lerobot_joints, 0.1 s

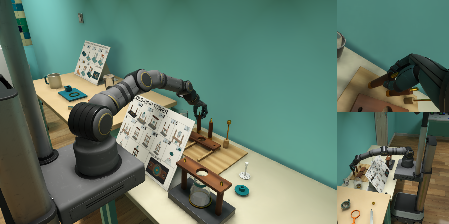R joints -25 75 -26 45 5 31 35, 699 118 117, 0 0 -100, 97 -26 0, 15, tips 12 23 105, 18 52 106, 3 49 105. Torso joints 569. Base. Camera -191 -627 708, 60 67 -44, 74 -67 -1
{"j1.pos": -24.6, "j2.pos": 74.6, "j3.pos": -26.0, "j4.pos": 45.2, "j5.pos": 5.2, "j6.pos": 31.3, "j7.pos": 35.4, "grip.pos": 18, "thumb_x.pos": 12.0, "thumb_y.pos": 23.5, "thumb_z.pos": 104.6, "index_x.pos": 18.3, "index_y.pos": 52.2, "index_z.pos": 106.0, "middle_x.pos": 3.0, "middle_y.pos": 49.5, "middle_z.pos": 105.0, "t1.pos": 569.1, "forward.pos": 0.0, "left.pos": 0.0, "turn_left.pos": 0.0}

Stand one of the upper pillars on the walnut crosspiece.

{"j1.pos": -25.0, "j2.pos": 71.1, "j3.pos": -25.9, "j4.pos": 47.2, "j5.pos": 5.0, "j6.pos": 32.7, "j7.pos": 34.5, "grip.pos": 0, "thumb_x.pos": 13.6, "thumb_y.pos": 35.6, "thumb_z.pos": 101.7, "index_x.pos": 17.4, "index_y.pos": 41.7, "index_z.pos": 102.5, "middle_x.pos": 3.2, "middle_y.pos": 47.4, "middle_z.pos": 104.2, "t1.pos": 569.1, "forward.pos": 0.1, "left.pos": 0.0, "turn_left.pos": 0.0}
